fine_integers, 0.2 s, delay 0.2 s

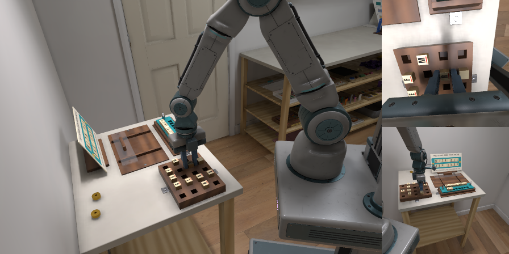R 451 14 43, 0 0 -100, -80 -60 0, 23. Base. Camera 243 714 615, 23 -83 -51, -97 -22 -8
45061,1410,4271,-28053,14103,49,2334,0,0,0

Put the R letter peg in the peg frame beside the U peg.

45097,1427,4739,-28052,14102,37,0,0,3,-2
